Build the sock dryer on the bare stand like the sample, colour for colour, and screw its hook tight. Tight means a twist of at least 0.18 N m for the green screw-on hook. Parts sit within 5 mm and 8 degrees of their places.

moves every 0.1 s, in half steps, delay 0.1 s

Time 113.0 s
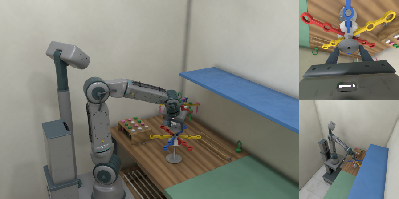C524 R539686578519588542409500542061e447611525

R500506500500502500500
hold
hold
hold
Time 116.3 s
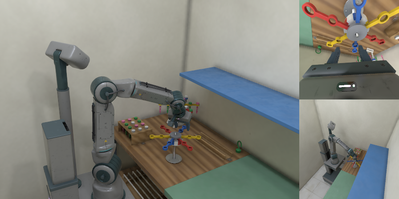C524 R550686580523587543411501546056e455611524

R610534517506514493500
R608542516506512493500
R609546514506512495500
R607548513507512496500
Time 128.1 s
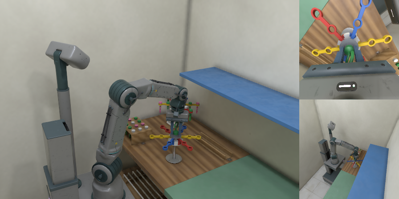C524 R538693577499600500400499509029e475613520

R504500501500614500500
R504500501500614500500
R504500501500614500500
R504500501500614500500
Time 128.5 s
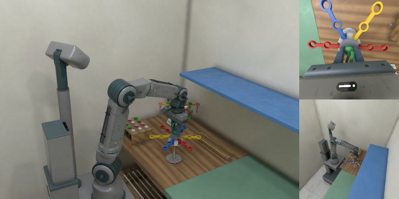C524 R538693577499600500444499583029e474613522

R504500501500612500500e502500499
R504500499500612500500
R504500499500614500500
R504500499500614500500
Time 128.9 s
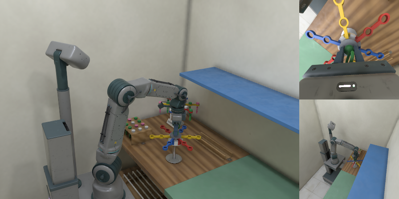C524 R538693577499600500518500598029e474612523

R504500499500614500500
R504500499500614500500
R504500499500614500500
R504500499500614500500
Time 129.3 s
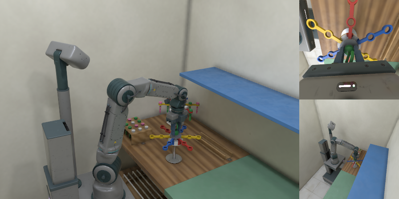C524 R538693578499600500583501556029e473612523

R502500499500614500500
R502500499500614500500
R502500499500614500500
R502500499500606500500
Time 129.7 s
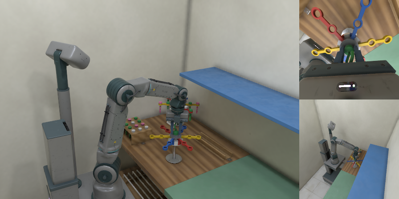C524 R538693578499600500598501482029e472612524

R502500499500570500500
hold
hold
hold
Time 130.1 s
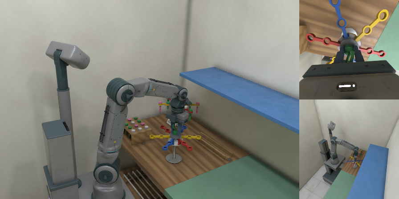C524 R539693578499600500577501436029e472612525

R501500498500500500527
hold
hold
hold
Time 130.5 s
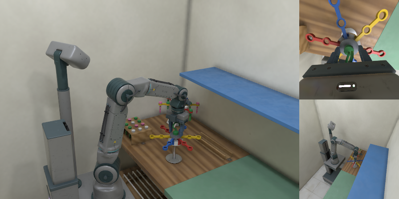C524 R539693577499600500577501436056e472612525

R500500500500476500500
R500500500500432500500
R500500500500398500500
R500500500500384500500e507500492
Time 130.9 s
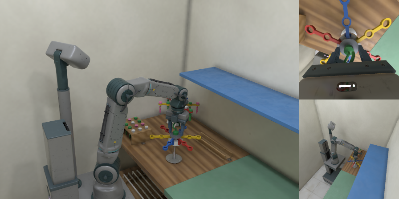C524 R539693577499600500592501462056e472612524

R500500500500382500500
R501500498500384500500
R500500500500384500500
R500500500500382500500
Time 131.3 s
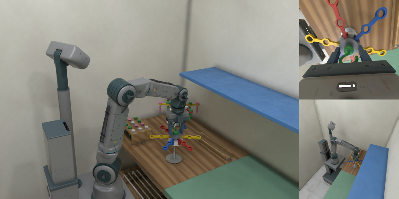C524 R539693577499600500591501541056e473612523

R500500500500382500500
R500500500500382500500
R500500500500382500500
R501500498500382500500
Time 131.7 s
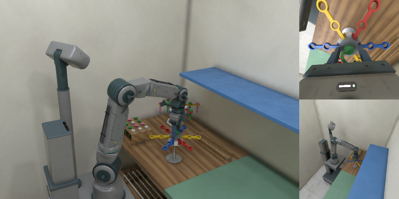C524 R539693577499600500531500595056e473612523

R500500500500384500500e507502492
R500500500500384500500
R502500501500382500500
R500500500501382498500
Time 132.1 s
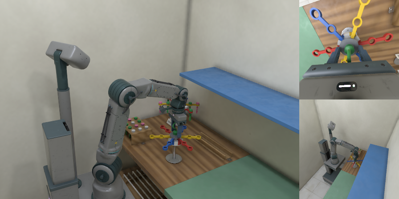C524 R539694577499600500461499592056e475613522

R500500500501382498500
R498500499500384500500e508500488
R500500500498384499500
R501500498500382500500
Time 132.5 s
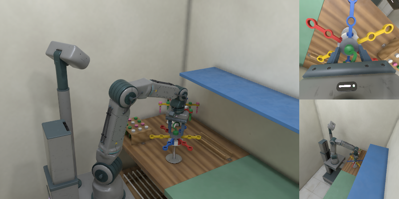C524 R539694578499600500403499525056e475613521

R500500500500382500500
R500500500500382500500e516504482
R500500500501384498500
R500500500500384500500e526508470
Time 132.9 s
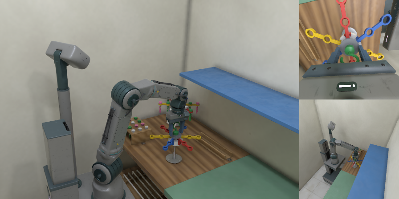C524 R539693577499600500416499445056e478613518

R500500500500384500500
R502500499500382500500e546516458
R501500498500382500500
R500500500500384500500
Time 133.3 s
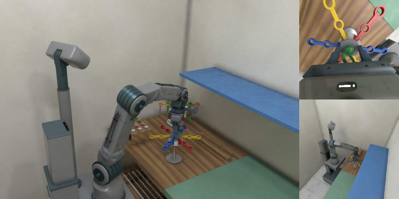C524 R539693577499600500483500401056e484615511

R502502501500408500500
R500500500500452500500
hold
hold
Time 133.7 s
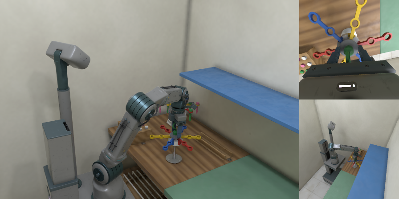C524 R539693577499600500535500406056e494620504

hold
R500500500502500501460
R500500500502500501460
R500500500500500500460
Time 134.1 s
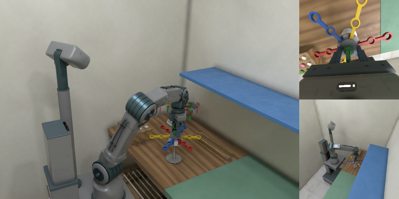C524 R539693577499600501535501406031e494620503

R501500498500500500490
R501500498500524500490
R501500498500568500490
R501500498498604499500
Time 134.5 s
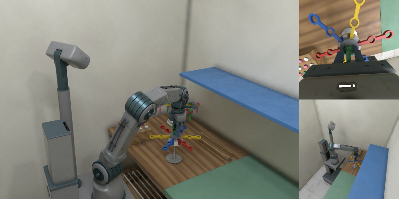C524 R539693578499600501524501403029e493619504

R500500500498616499500
R500500500500618500500
R500500500500618500500
R500500500499618502500
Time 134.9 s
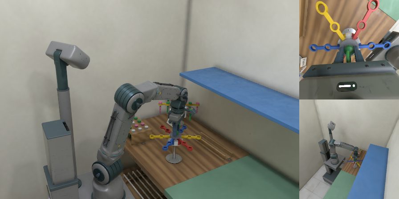C524 R539693577500600501447500415029e482614513

R502500501499616502500
R501500502499616502500
R501500502499618502500
R501500502500618500500
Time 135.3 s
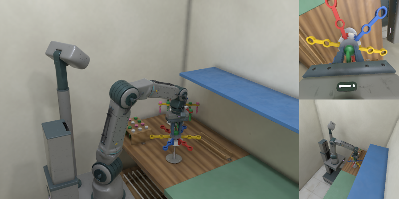C524 R538694577499600500402500481029e476613519

R503500503500618500500
R503500503500616500500
R504500501500616500500
R504500501502616501500
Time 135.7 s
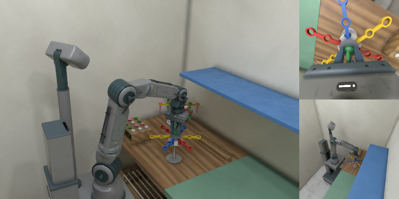C524 R538694577500600500420500559028e474612522

R504500501502618501500
R506500502502618501500
R506500502502618501500
R506500502502618501500
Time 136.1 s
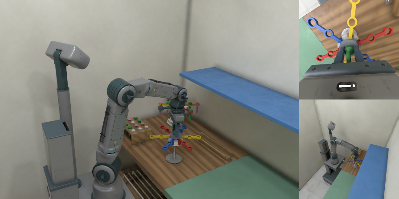C524 R538694577499600500479500598028e473612523

R506500500502618501500
R506500500502616501500
R504500499500616500500
R504500499500618500500
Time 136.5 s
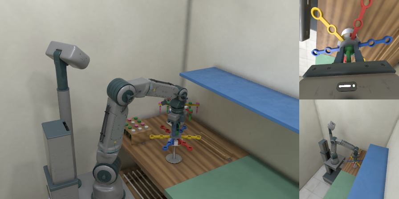C524 R538694578499600500565501576028e473612524

R505500497500618500500
R505500497500618500500e501500496
R503500497500618500500
R503500497500618500500
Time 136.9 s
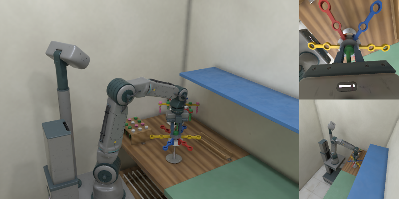C524 R538694578499600500600501504028e473612524

R503500497500616500500
R503500497500592500500
R501500496500550500500
hold
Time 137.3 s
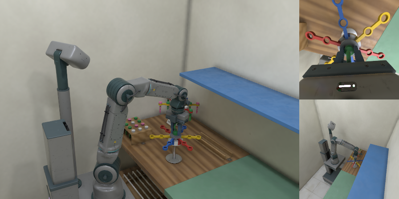C524 R539694578499600500578501438028e472612524

hold
hold
R501500498500500500500
hold
hold
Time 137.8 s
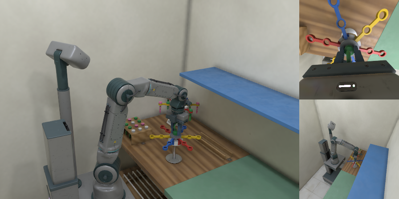C524 R539694578499600500576501435028e472612524

hold
R500500500500500500500
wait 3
R500500500500500500528
hold
hold
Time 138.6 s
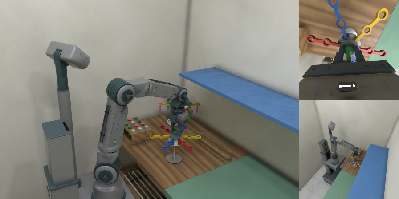C524 R539694578499600500576501434048e472612524

hold
R500500500500486500500
R501500498500446500500
R501500498500406500500
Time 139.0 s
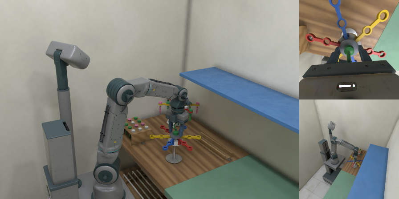C524 R539694578499600500580501440056e472612524

R501500498500386500500
R500500500500384500500
R500498500500384500500
R500498500500382500500
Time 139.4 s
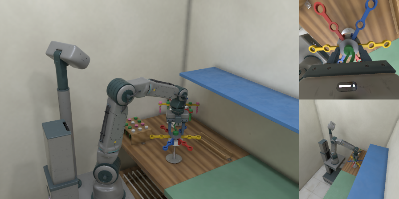C524 R539694578499600500599501513056e473612524

R501500498500382500500
R501500498500382500500
R500500500500382500500
R500500500501382498500
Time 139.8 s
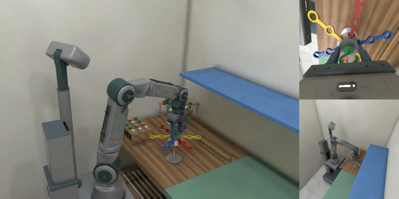C524 R539694577499600500557500582056e473612524

R500500500501384498500e504500493
R498500499500384500500
R501500498498382499500
R500500500498382499500
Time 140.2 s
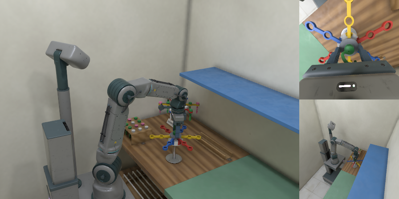C524 R539694577499600500479499598056e474612523

R500500500500382500500
R500500500500382500500
R500500500500382500500
R500500500500384500500e507502490
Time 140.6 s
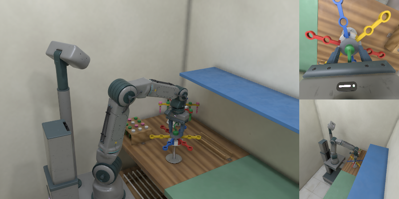C524 R539694577499600500414499551056e474612522

R500500500500384500500
R501500498501384498500
R500500500501382498500
R500500500500382500500e512502487
